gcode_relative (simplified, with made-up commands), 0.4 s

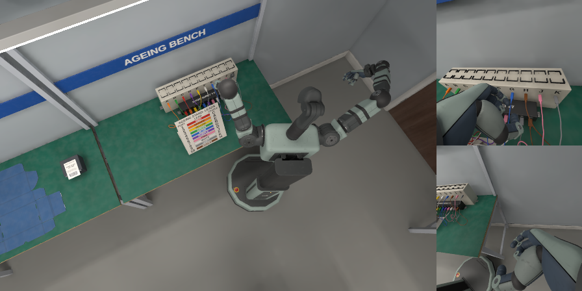R 451 -426 1152, -53 60 -59, 82 19 -54, 25, tips 13 13 90, 13 66 91, 5 37 62, -8 33 55. L 485 321 1072, 36 -47 -81, -48 -84 27, 10, tips 15 -23 90, 14 -56 92, 5 -37 62, -8 -34 56. Base. Camera -375 405 2523, 30 -3 -95, -2 -100 2

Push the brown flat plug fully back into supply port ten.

T1 G91 G1 X-0.3 Y0.4 Z0.2 A0.0 B0.0 C0.0 S25.5
T2 G91 G1 X-8.8 Y24.7 Z39.6 A-8.0 B0.6 C-25.4 S10.1
